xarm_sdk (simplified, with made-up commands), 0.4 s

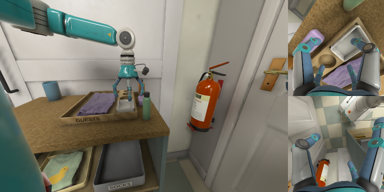R 433 -71 170, 0 -1 -100, 0 100 -1, 98, tips 0 -56 123, 96 0 108, 0 56 123, -96 0 108. L 398 392 67, -1 0 -100, -59 -81 0, 94, tips 0 54 123, 54 0 123, 0 -54 123, -53 0 123. Base. Head 43 20. Camera 145 64 208, 69 64 -34, 68 -73 0
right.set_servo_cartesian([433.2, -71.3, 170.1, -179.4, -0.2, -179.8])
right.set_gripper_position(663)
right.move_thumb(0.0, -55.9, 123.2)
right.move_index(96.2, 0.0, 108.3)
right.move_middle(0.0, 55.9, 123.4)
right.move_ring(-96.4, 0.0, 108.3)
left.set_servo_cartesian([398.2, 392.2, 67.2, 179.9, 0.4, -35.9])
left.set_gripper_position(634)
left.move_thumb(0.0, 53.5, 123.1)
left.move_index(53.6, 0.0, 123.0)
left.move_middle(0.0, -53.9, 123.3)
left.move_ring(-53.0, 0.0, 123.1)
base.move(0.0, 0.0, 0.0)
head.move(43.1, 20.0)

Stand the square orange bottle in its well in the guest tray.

right.set_servo_cartesian([433.4, -71.1, 169.9, -179.4, -0.2, -179.8])
right.set_gripper_position(665)
right.move_thumb(0.0, -56.0, 123.2)
right.move_index(96.6, 0.0, 108.0)
right.move_middle(0.0, 55.9, 123.3)
right.move_ring(-96.6, 0.0, 108.1)
left.set_servo_cartesian([480.9, 437.8, 102.3, 179.9, 0.4, -32.5])
left.set_gripper_position(474)
left.move_thumb(0.0, 44.8, 123.1)
left.move_index(38.4, 0.0, 123.0)
left.move_middle(0.0, -38.5, 123.3)
left.move_ring(-38.3, 0.0, 123.0)
